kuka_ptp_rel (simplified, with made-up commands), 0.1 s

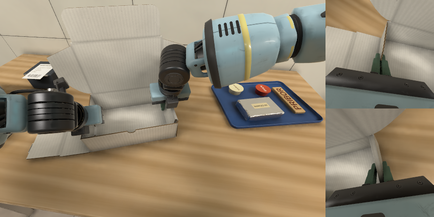R joints 146 21 -119 98 87 -62 76, 593 -94 838, 35 0 -94, 1 -100 0, 17. L joints 140 37 -114 119 54 -69 93, 574 155 839, 62 1 -79, 1 -100 0, 2. Torso joints 298. Base. Head -10 45. Camera 226 -15 1201, 70 -12 -71, -17 -98 0

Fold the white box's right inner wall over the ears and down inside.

R: PTP_REL {A1 0.06, A2 0.17, A3 0.01, A4 0.07, A5 0.01, A6 -0.04, A7 0.06}
R: GRIP(5.9)
L: PTP_REL {A1 0.00, A2 -0.06, A3 0.01, A4 -0.04, A5 0.02, A6 -0.02, A7 0.01}
L: GRIP(0.2)
